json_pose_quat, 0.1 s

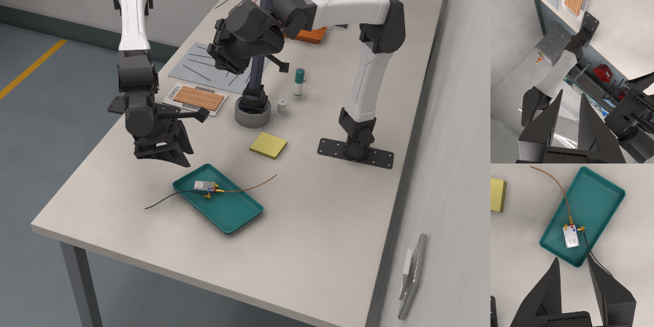R 321 -75 108, -3 37 -93, 98 17 3, 44. L 175 -41 287, -30 -82 -49, 87 -2 -50, 30. Camera 1264 280 1028, -71 -17 -68, -26 96 4
{"right": {"position": [0.321, -0.075, 0.108], "rotation": [0.135, -0.630, -0.753, -0.135], "gripper": 0.044}, "left": {"position": [0.175, -0.041, 0.287], "rotation": [0.153, 0.527, 0.684, -0.481], "gripper": 0.030}}

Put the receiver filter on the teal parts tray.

{"done": true}
